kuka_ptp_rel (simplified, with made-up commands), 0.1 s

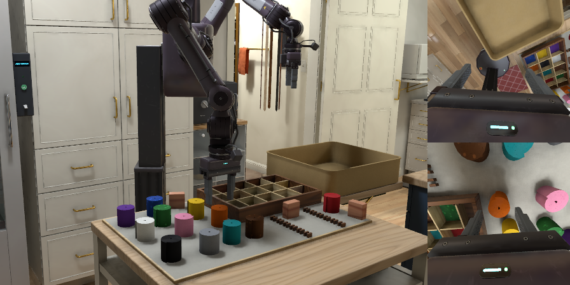R joints 34 118 -91 107 -34 9 -39, 152 -587 90, 0 0 -100, -84 -55 0, 64. L joints 151 -8 -134 96 -27 55 -159, 441 -55 373, 0 0 -100, 0 -100 0, 110. Torso joints 884. Base. Camera 108 -1868 523, 2 98 -21, 100 -2 1

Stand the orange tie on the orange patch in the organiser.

R: PTP_REL {A1 -0.06, A2 -0.70, A3 -0.33, A4 -0.47, A5 0.38, A6 -0.22, A7 0.06}
L: PTP_REL {A1 -0.02, A2 -0.05, A3 0.00, A4 -0.07, A5 0.00, A6 0.04, A7 0.00}
